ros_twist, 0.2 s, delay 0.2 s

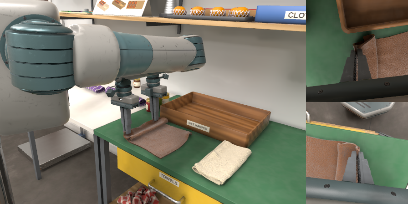R 399 177 34, 3 -8 -100, -37 93 -9, 5. L 578 244 34, 4 -9 -100, 37 -92 10, 5. Base. Camera 41 -682 529, 46 81 -36, 88 -48 3

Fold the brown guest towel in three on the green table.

right_twist: {linear: {x: 0.026, y: -0.092, z: 0.118}, angular: {x: 0.09, y: 0.02, z: 0.00}}
right_gripper: {position: 0.005}
left_twist: {linear: {x: 0.040, y: -0.088, z: 0.112}, angular: {x: 0.06, y: 0.03, z: 0.00}}
left_gripper: {position: 0.004}
cmd_vel: {linear: {x: 0.000, y: 0.000}, angular: {z: 0.00}}
